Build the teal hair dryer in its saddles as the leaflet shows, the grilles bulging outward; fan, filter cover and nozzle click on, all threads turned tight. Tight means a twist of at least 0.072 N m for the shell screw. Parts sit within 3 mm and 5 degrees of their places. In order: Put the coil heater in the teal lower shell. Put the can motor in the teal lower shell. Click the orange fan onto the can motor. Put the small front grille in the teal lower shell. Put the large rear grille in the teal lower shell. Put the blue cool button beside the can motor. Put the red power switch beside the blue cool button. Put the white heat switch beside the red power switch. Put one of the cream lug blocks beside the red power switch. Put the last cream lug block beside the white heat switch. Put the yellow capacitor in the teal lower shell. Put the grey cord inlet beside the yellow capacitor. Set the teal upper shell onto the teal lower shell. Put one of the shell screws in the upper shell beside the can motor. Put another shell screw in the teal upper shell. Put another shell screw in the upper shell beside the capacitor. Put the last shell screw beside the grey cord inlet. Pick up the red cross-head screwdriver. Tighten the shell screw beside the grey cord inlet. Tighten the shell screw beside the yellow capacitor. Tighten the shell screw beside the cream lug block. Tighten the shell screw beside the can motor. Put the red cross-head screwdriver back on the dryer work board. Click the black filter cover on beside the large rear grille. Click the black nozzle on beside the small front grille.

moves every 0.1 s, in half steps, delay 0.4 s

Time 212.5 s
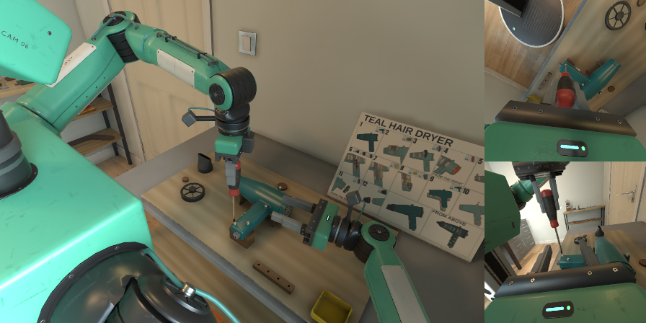C536 R524618368413500549549500587056e564623249 L497603375501600501514499599029e426538434

L501498502500388500500
L501498502500396500500e495460470
L499498503499436498500
L496496501499478498500
L496498501500496500500
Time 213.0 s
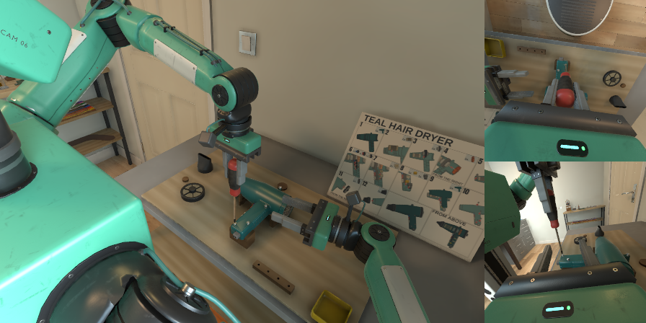C536 R524618368413500549549500587056e564623249 L498603375500600501414500550029e424524426

hold
hold
L497504497500502500500
L497510499500512500500
L496508500500550500500
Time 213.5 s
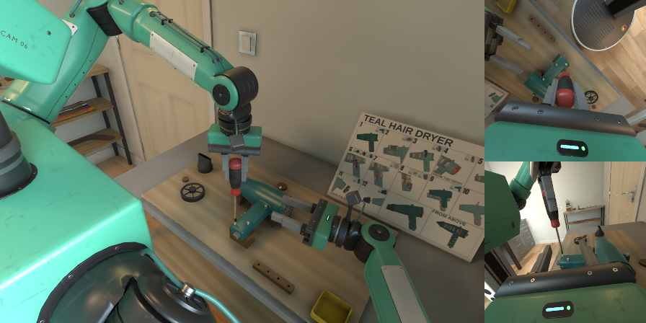C536 R524618368413500549549500587056e564623249 L498603375501600501401501512029e423520424

L495502498500590500500e508540527
L493500498500608500500
L493500498500612500500e509546529
L494500500500612500500
L494500500500610500500e507546525
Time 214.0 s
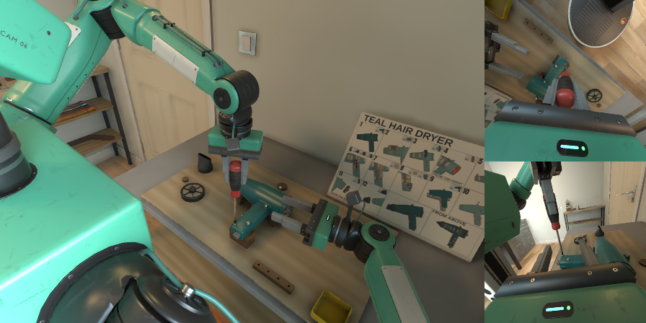C536 R524618368413500549549500587056e564623249 L498605375500600501408500539029e425525427

L494500500500610500500
L494500500500612500500e507542519
L494500502500612500500
L494500502500612500500e507540514
L494500502500612500500
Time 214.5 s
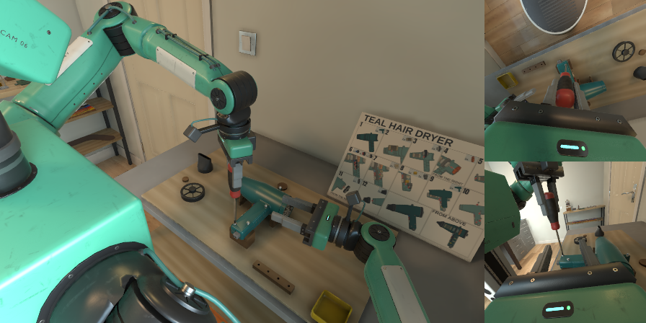C536 R524618368413500549549500587056e564623249 L497605375501600501479499598029e426535433

L495500504500612500500e509540512
L497500503500612500500
L497500503500610500500e507532508
L498500501502610499500
L498500501502612499500
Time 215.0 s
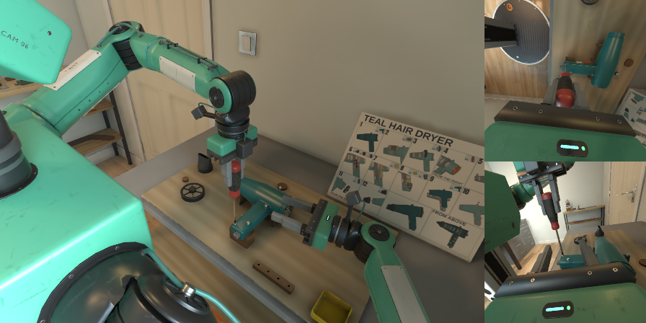C536 R524618368413500549549500587056e564623249 L497605375501600500576499565029e427546438

L498500501500612500500e510530503
L501500502500612500500
L500500500500612500500
L499500498500612500500e511526500
L499500498502612499500
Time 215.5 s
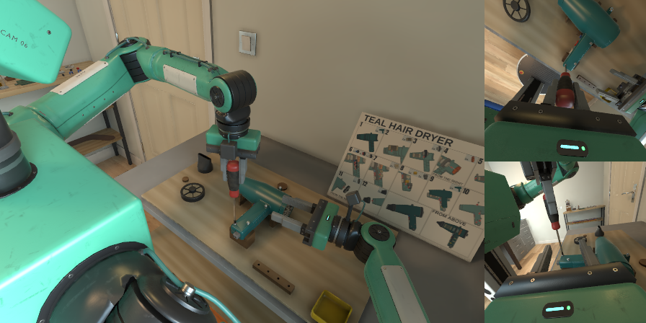C536 R524618368413500549549500587056e564623249 L497605376501600500593499464029e429555440

L499500498500604500500
L497494499500564500500
L496490500500514500500
L496488500500454500500e496482500
L496490500500408500500e493472498
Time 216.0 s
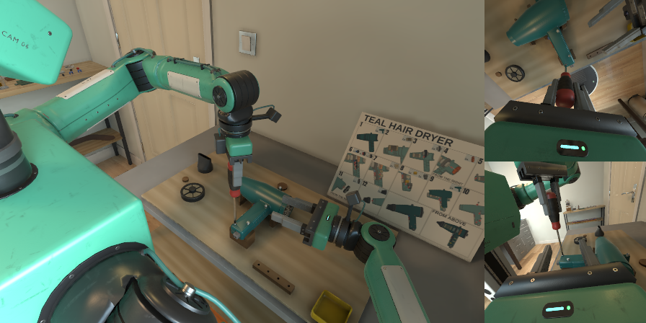C536 R524618368413500549549500587056e564623249 L498605376500600501512501401029e432562440

L494494500500392500500e489472500
L494498502500390500500
L496498500500388500500e491474499
L495498498500388500500
L495496498500388500500e493470494
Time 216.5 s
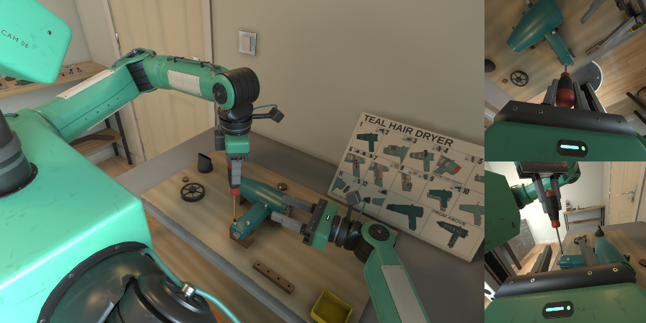C536 R524618368413500549549500587056e564623249 L498603376500600500520500402029e432561440

L493498498500388500500
L495496498500388500500e492470495
L495498498498388501500e493468492
L497498497498388501500
L497498497500388500500e495464487
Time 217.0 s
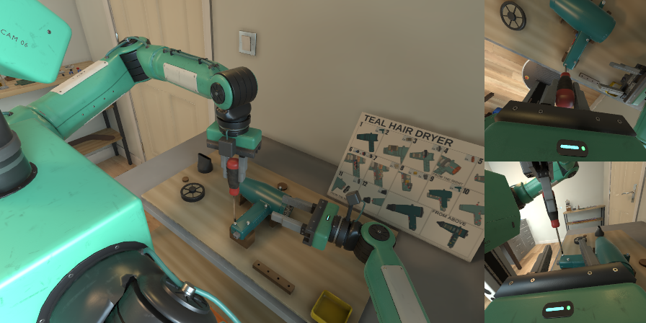C536 R524618368413500549549500587056e564623249 L497603376500600500596500471029e429553439

L497498497501388502500
L499496496501388502500e497460482
L499496496500388500500
L499496498500388500500e495462481
L499498498500390500500
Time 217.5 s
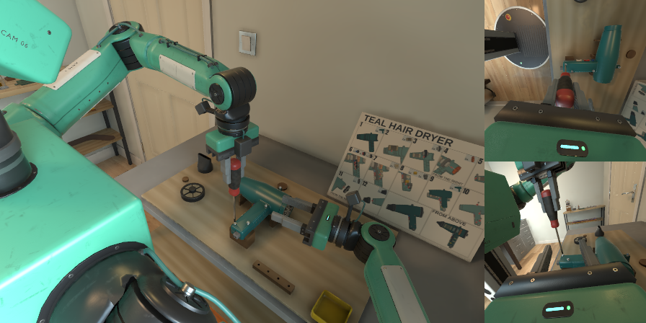C536 R524618368413500549549500587056e564623249 L497603375501600501563499578029e427541436

L499498498500390500500e496460478
L500498500500388500500
L501496502499388498500e494458472
L501498502499388498500
L500496500500396500500e496460467
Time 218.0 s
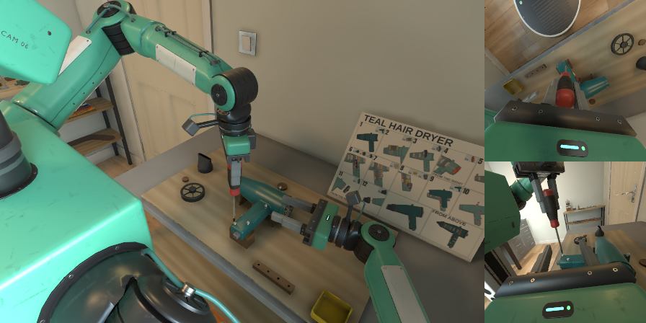C536 R524618368413500549549500587056e564623249 L497603375500600501461499592029e425530430

L500496500500436500500
L498498501500478500500
hold
L496498500
hold
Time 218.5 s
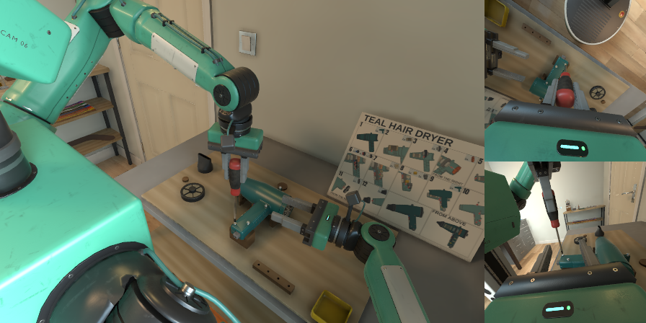C536 R524618368413500549549500587056e564623249 L498603375500600501403500522029e424520423

hold
hold
hold
L497498499
hold
